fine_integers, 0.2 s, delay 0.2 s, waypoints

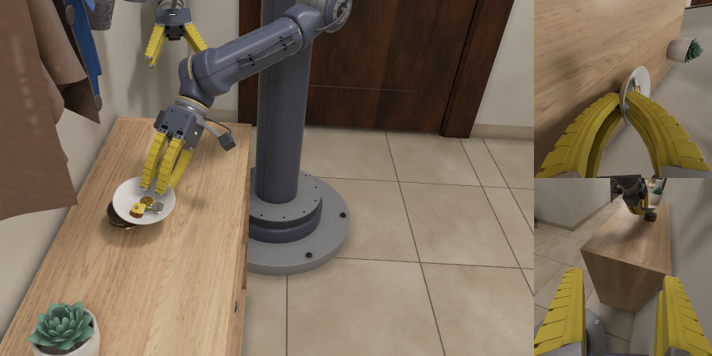R 304 -183 91, 75 48 -45, 54 -84 -1, 110. L 727 -12 48, 73 -10 -67, 68 11 72, 4. Camera 1368 413 653, -76 -25 -60, -34 94 4
30363,-18269,9075,-23544,-6745,-14350,11012,72745,-1158,4759,16363,17460,6051,384

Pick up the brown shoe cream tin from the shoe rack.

30364,-18270,9070,-23551,-6743,-14349,11014,71399,-1742,4656,16434,17364,6045,0
